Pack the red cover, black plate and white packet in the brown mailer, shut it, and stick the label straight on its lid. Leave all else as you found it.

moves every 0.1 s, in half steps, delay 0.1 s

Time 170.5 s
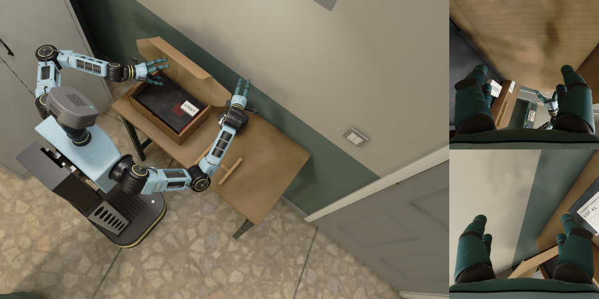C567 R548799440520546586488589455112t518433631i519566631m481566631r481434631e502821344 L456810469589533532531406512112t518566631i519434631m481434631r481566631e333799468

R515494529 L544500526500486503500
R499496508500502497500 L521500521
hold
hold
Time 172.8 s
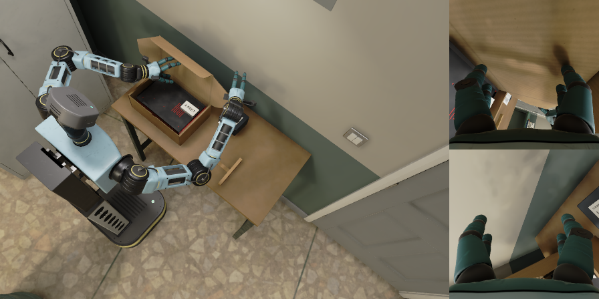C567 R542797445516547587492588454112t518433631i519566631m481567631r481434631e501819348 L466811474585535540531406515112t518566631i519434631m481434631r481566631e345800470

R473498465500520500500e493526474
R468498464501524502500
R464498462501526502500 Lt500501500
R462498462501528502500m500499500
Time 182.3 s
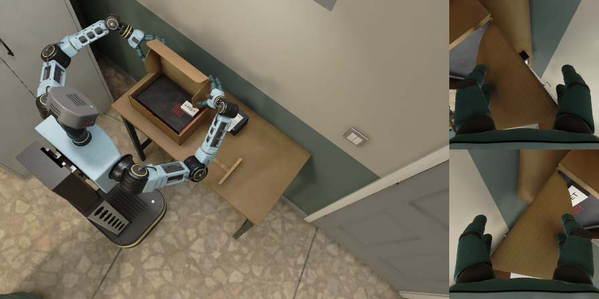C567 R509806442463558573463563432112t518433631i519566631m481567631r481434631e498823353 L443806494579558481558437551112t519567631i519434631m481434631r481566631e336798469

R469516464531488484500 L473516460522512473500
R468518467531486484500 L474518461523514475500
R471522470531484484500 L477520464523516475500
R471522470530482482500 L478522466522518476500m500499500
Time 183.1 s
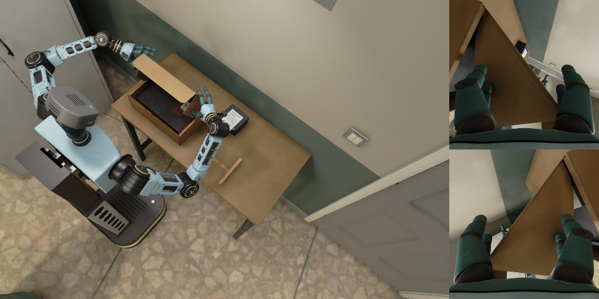C567 R499812432459539583489588453112t518433631i519566631m481565632r481434631e488840338 L435812483590539478543412522112t519567631i519434631m481434631r481566631e318805462

R475532477524482479500m500499500 L482532470525520481500
R476532476523482477500e467528481 L482532470527518482500
R480530477521482479500 L483530475527518482500m500501500
R486522483515488484500m500501500 L489522481519512489500
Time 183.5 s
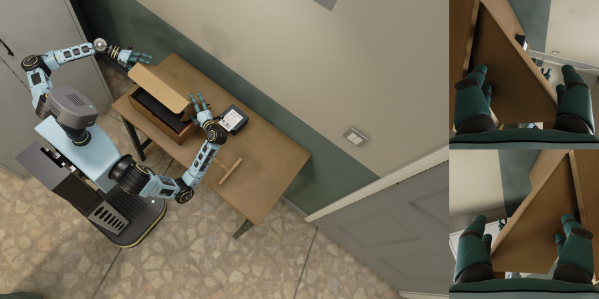C567 R495818428454532583505594467112t518433631i519566631m481565631r481434631e483846334 L432818478591532473534406503112t519567631i519434631m481433631r481566631e313807459

hold
hold
hold
R498502486489496494500 L489502494505504512500
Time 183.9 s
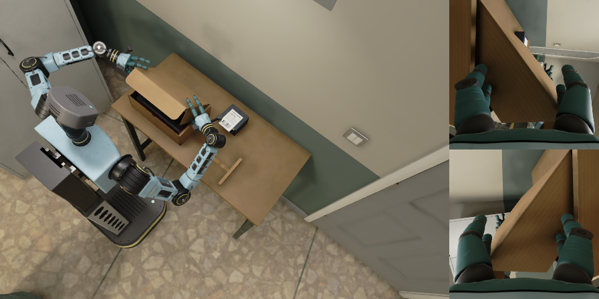C567 R493820426452529583514596474112t518433631i519566631m481566631r481434631e480848332 L431820476591530471529405493112t519567631i519434631m481433631r481566631e312808458

R496506474478492484500 L480506489511508525500
R494504463472490480500 L471508485516510534500
R490496458473490481500 L471508485515508535500m500502501
R479474452484490488500 L473508487512506529500m500501500
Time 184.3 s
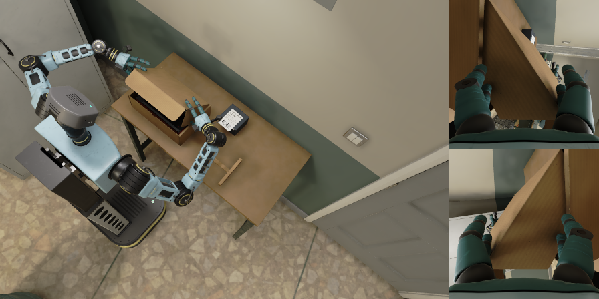C567 R493821423451541577521591465112t518433631i519566631m481566631r481434631e484845330 L428822474586541470539409487112t519566631i519434631m481434631r481566631e312806458

R470450444493486495500 L478508490511504525500
R460430439501484502500e511488498 L481506490509502519500m500499500
R456422437507484505500 L484506490507500518500m500499500
R452422439509484508500e510490494 L482508489507500518500
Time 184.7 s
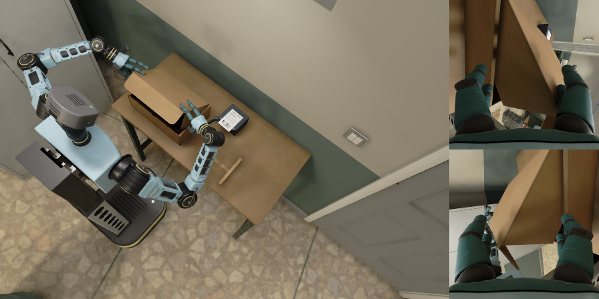C567 R488815414449548571528588461112t518433631i519566631m481566631r481434631e488841328 L424823473577556471553417480112t519566631i519434631m481435631r481567631e312803459

R448428437509486508500e516484473 L484508490507500518500
R438440438505488506500e512488468 L484506488509502519500r500498501
R429454440 L485506489507502520500r500497501
R423468448503496503500 L485506489509502519500
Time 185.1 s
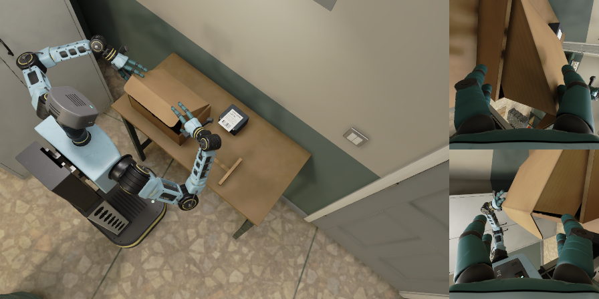C567 R480803404442543569528590467112t518433631i519566631m481566631r481434631e490839324 L421825472571565473561424477112t519566631i519434631m481434631r481568630e311801459

R423480461 L485508492507500518500r500496501
R430494487 L488506492506500513500r500496502
R438506514
R446514539
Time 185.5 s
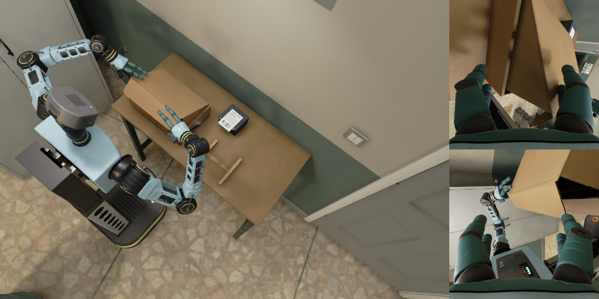C567 R467799397441542569528591468112t518433631i519566631m481566631r481434631e488841321 L419827470564573476569432474112t519566631i519434631m481434631r481568630e312801460

R453518546500498500500 Lr500496502
R466514535
Lr500495502
hold
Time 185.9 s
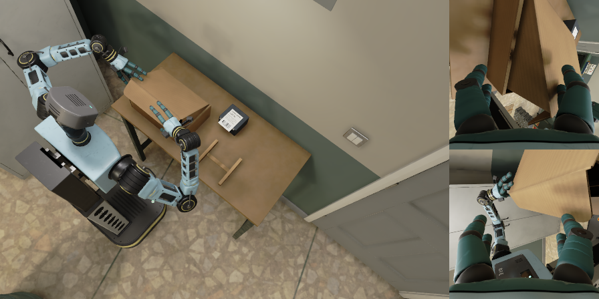C567 R458801404440543568528590468112t518433631i519566631m481566631r481434631e488841324 L419827470563574476570433474112t519566631i519434631m481434631r481567631e313801460

hold
Lr500495501
Lr500495501
R500500500 Lr500495501
R498500501
hold
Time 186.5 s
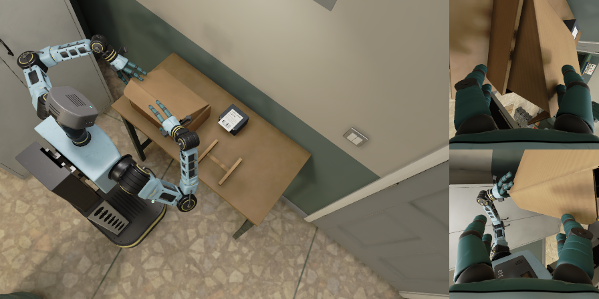C567 R458802405440542568528591468112t518433631i519566631m481566631r481434631e488841324 L419827470563574476570433474112t519566631i519434631m481434631r481566631e313801460

hold
hold
R505512506
R510526515 L496500498
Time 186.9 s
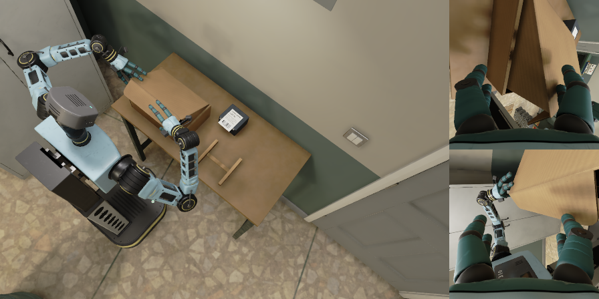C567 R458802405440542568528591468112t518433631i519566631m481566631r481434631e488841324 L419827470563574476570433474112t519566631i519434631m481434631r481566631e313801460

R516538521 Lr500496502
R516540521 L496502498
R517540522e480516499 L496504498
R516540521 L495508497r500499501
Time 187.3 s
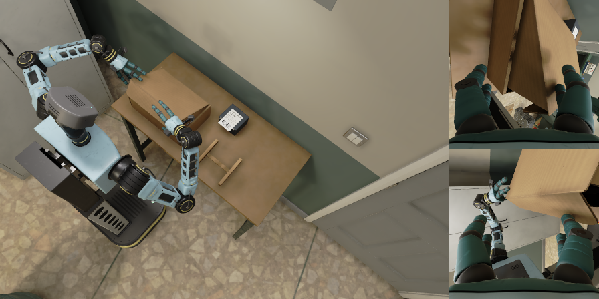C567 R461808408440542568528591468112t518433631i519566631m481566631r481434631e486843323 L418827470563574476569433474112t519566631i519434631m481434631r481563632e312801460

R513542518 L493514492501500502500r500502499
R506546510i500501500 L491522489r500503499
R503548503 L491528487501498504500
R499548498 L488534486r500502499
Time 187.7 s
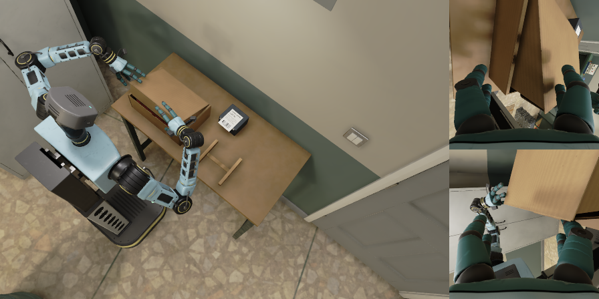C567 R462815411440543568528591468112t518433631i519565631m481566631r481434631e483846322 L417830469562575477570434474112t519566631i519434631m481434631r481564632e311800459

R498548494 L488536486501500504500
R496544493 L488540486
R494530484 L490536488
R493514477i500502499 L491532489501500502500
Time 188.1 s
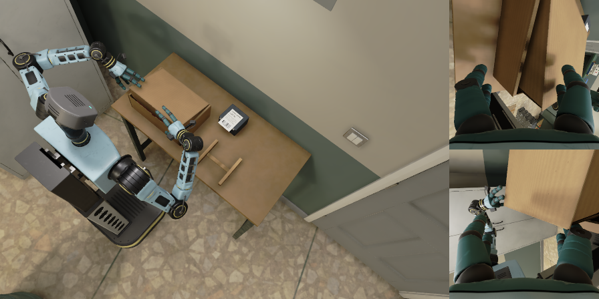C567 R462823410440542568527591468112t518433631i519565632m481566631r481434631e478848317 L415836467561576477571435473112t519566631i519434631m481434631r481566631e309800457

R494502478 L495520491
hold
Lr500498501
Ri500499500 Lr500497501
